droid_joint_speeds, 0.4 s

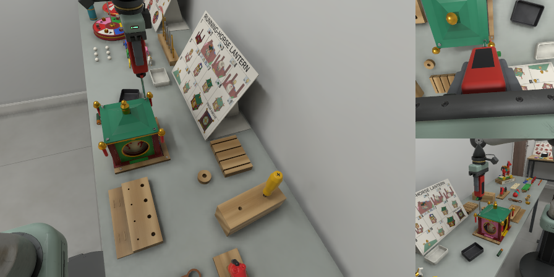R joints 27 25 -31 77 13 81 32, 403 -404 304, 1 0 -100, 100 0 1, 42. Torso joints 442. Base. Camera -187 -355 684, 55 -27 -79, -35 -93 8

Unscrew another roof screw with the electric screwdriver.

[0.03, -0.12, -0.03, 0.06, -0.05, 0.05, -0.07, 0.71, 0.000, 0.000, 0.000, 0.000]
